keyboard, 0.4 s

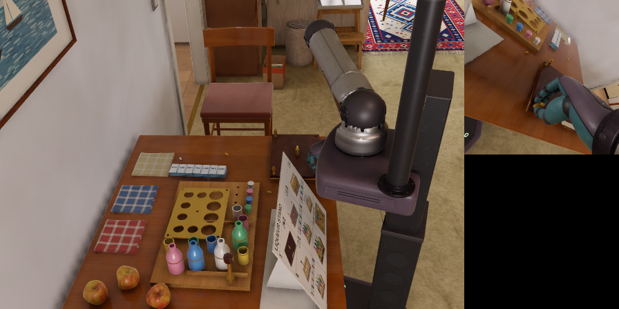R 252 1153 1388, 0 100 0, -98 0 20, 8, tips 16 33 124, 24 54 125, 7 57 126, -10 43 56, -22 42 51. Base. Camera 1200, -4 61 79, 100 7 0

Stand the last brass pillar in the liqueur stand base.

> a37 r40 w11 e13 z20 thumb 0 -6 0 index -1 11 -1 middle 0 8 -1 ring 0 -2 7 little 1 -2 7
